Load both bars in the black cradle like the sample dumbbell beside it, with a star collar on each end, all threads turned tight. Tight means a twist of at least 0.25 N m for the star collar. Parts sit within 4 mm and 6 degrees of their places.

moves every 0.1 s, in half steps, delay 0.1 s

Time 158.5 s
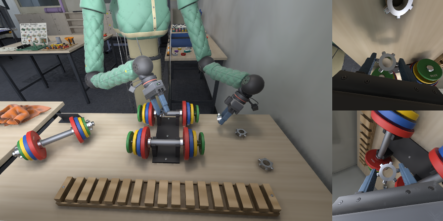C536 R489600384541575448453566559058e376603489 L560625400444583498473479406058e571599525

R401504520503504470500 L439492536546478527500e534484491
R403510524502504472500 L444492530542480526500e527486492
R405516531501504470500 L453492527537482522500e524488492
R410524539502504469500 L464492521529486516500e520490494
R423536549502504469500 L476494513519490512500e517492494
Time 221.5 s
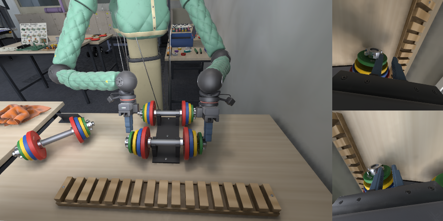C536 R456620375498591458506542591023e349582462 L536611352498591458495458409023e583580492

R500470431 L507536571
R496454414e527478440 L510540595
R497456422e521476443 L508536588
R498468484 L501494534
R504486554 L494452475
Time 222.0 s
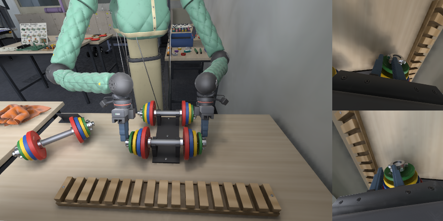C536 R455612360497591458506542591023e352578453 L537618368497590457495457410023e587585507

R507516589e488518539 L491440431e481470416
R507538589e487520543 L492454415
R503544558 L497482431
R502534513 L498512468
R500502465 L502528524
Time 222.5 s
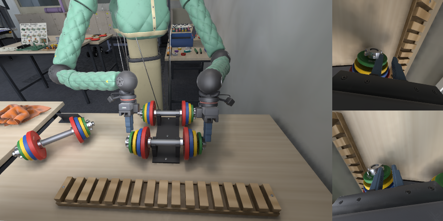C536 R456621374497591458506542591023e349582462 L536612352498591458495458409023e583580492

R500470431e523484453 L507536571
R496452414e525476439 L510540595500500500500
R495454421e526478447 L508536588
R501470484e512492481 L501494534
R506488552e496508516 L494452475
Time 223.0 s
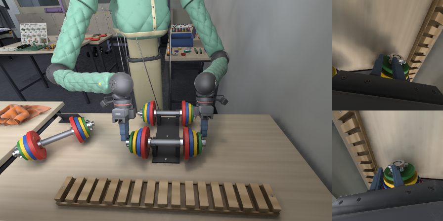C536 R456612359497591458506542591023e353578453 L537618368497591458495458410023e587585507

R505516590e487520540 L491438431
R504538592e487522546 L492452415
R503544558 L495482432
R503534514 L498512468
R500502465 L503530523
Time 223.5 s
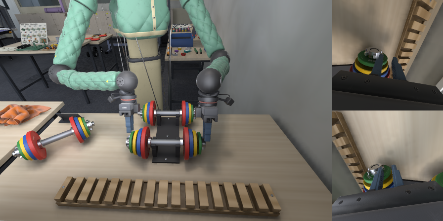C536 R457620375498591458506542591023e350582462 L535611352498591458495458409023e582580492

R500470431e523484453 L506536569e518520553
R498454415e524476440 L508540590e526522571
R495454421 L508536585e522520567
R500466483 L501494537e508504518
R506488555 L495450476e492486456
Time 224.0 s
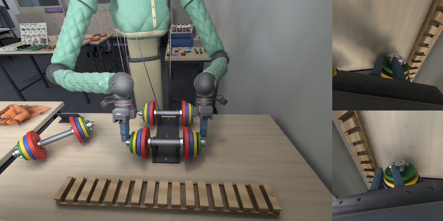C536 R456611362497591458506542591023e353578452 L536616367497591458495457410023e587585507

R507516589 L493440432e477474420
R504538589 L492454415e467472410
R503544558 L494482431e468478429
R503538520 L498510462
R503520503 L502512486
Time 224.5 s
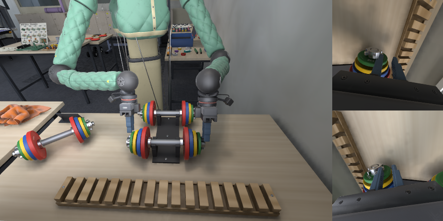C536 R458621376497591458506542591023e350582462 L535611351498591458495458409023e582580491

hold
hold
hold
hold
L500498500
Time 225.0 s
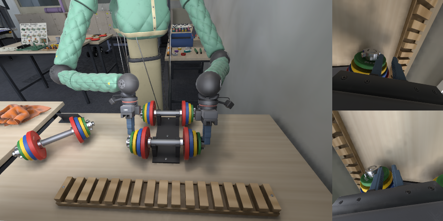C536 R457621376497591458506542591023e350582462 L535611351498591458495458409023e582580491

R499488480 L502508521
R499472443 L503524558
R498458418e525480444 L506538586
R496454411e527474437 L508544596
R499458449 L504516562
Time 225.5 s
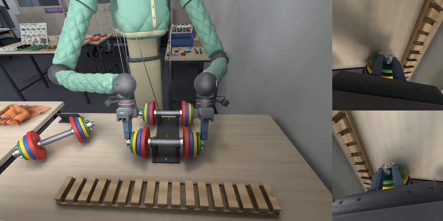C536 R457614360497591458506542591023e353579453 L535619366498590457495457410024e586585505

R505476524 L499470501
R506502578 L493440449e488476434
R505530596 L491442420e476468409
R503542575 L494468422e470472419
R502540532 L496500449e473486447
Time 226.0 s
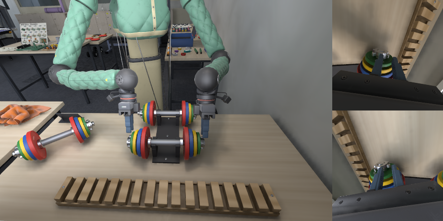C536 R458618376498591458506542591023e351582460 L534610353498591458495458409023e583580493

R500520489 L501522493
R499486446e517488464 L504534548
R498460418e523476444 L508538585
R496452408e530476440 L510544597
R499460452e519486463 L503516564
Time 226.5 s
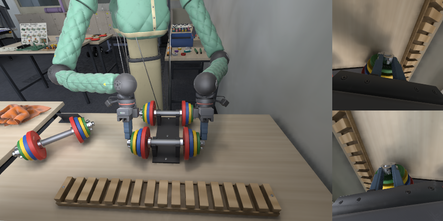C536 R457614360497591458506542591023e354579453 L535619366498591458495458410024e586585505

R503476523e501500499 L497470506
R506502575e491514530 L492440451
R505528593e487522546 L491444417
R503542575e493520540 L492470421
R502542535e501514523 L497498448
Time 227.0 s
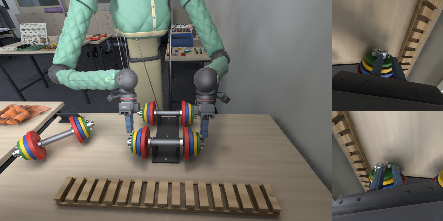C536 R458617375498591458506542591023e351582460 L534609354497591458495458409023e583580493

R503520489e511504494 L503522494
R499484446e519490466 L506534549
R496460419e526482447 L508540585
R496454411e528478444 L510540595
R499460449 L502516565
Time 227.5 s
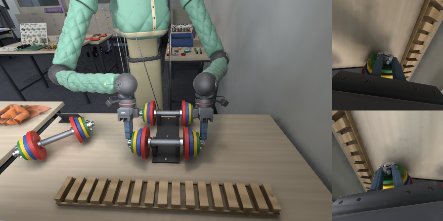C536 R458614361497591458505542591023e354579453 L535618366498591458495458410024e586585505

R503474520 L497470506
R506502575 L493442449
R505528593e484520543 L492444418
R503544575e488516536 L492470421
R501542537 L496498446
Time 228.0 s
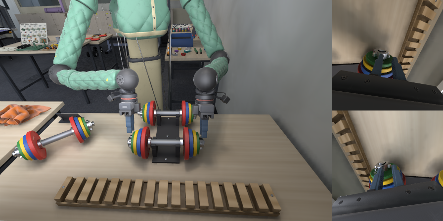C536 R459618376498591458506542591023e351582460 L533610353498591458495458409023e582581493

R501518487 L503524497
R499484446 L506532549e512514536
R498460421 L508538585e526522566
R496452411 L508544596e525524576
R499458449 L503516564
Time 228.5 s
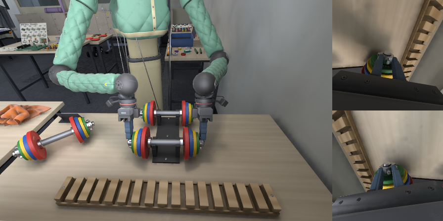C536 R458613359497591458506542591023e355579453 L534620368498591458495458410024e586585505

R503474520 L497470506
R508502576e488512527 L492442451
R505530593e483518541 L491446420
R502544574e491520538 L494470422
R501542537e501514523 L496498446
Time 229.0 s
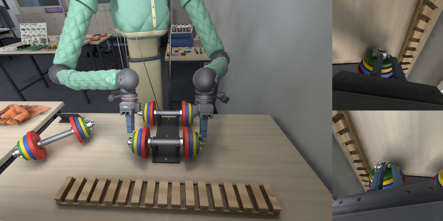C536 R459618376498591458506542591023e351582460 L533610353498591458495458409023e582581493

R503528508 L501512473
L503506494
hold
R500496503
hold
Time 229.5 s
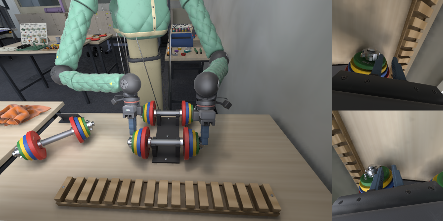C536 R460621376497591458506542591023e351583461 L533611351498591458495458409023e580580490

hold
R498480462
R497460425e523482450
R498452410500498500500e525474439
R498456421e526478447 L502502507
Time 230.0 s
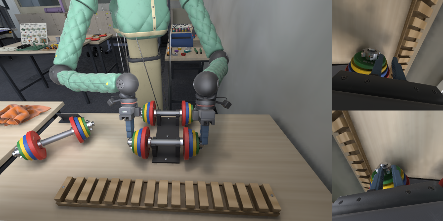C536 R459615363498591459505542591024e354579454 L533612351498591458495458409023e580580490

R501468484e511492480 L504514540
R506486555497500500500e496508516 L505530576
R508512596e488520541 L505536596
R507534595e491524544 L505534590
R506544558e499518530 L501494537
